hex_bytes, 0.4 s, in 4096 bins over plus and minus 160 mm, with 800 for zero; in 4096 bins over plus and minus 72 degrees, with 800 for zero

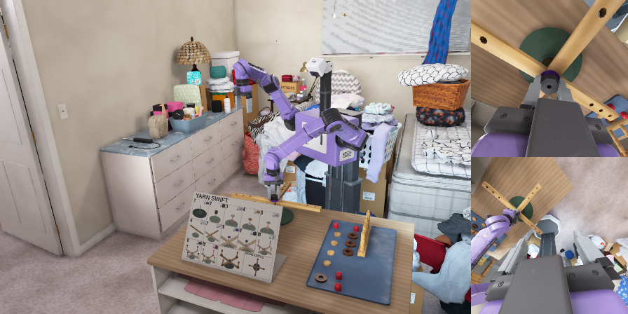R 18 432 1903, 0 100 0, -52 0 86, 94. L 147 849 1707, 0 100 0, 100 0 -3, 34. Base. Camera 1770, -2 34 94, 100 6 0

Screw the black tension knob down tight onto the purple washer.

8008008008008008000008008008007FC802D01C67800800800
